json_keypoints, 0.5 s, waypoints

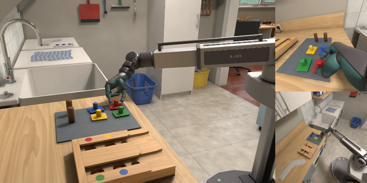R 748 -122 920, 1 71 -70, 100 -1 0, 17, tips 15 22 122, 15 73 123, 6 36 87, -9 31 79, -18 32 70. Base. Camera 874 807 1339, -21 -90 -38, -97 23 0
{"arm": {"points": [747.5, -207.6, 1004.3, 729.6, -121.7, 920.4, 766.9, -121.9, 920.5], "thumb": [15.1, 22.1, 122.1], "index": [15.4, 72.7, 122.9], "middle": [6.4, 36.0, 87.3], "ring": [-8.7, 31.2, 78.6], "little": [-18.3, 32.0, 70.2]}, "base": [0.0, 0.0, 0.000]}

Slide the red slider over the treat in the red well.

{"arm": {"points": [747.8, -207.5, 1004.5, 734.6, -121.7, 920.5, 761.6, -121.8, 920.5], "thumb": [15.2, 30.7, 122.2], "index": [15.5, 67.4, 122.9], "middle": [7.1, 36.2, 86.5], "ring": [-8.9, 31.3, 77.4], "little": [-17.9, 32.5, 70.3]}, "base": [-0.1, 0.0, 0.000]}
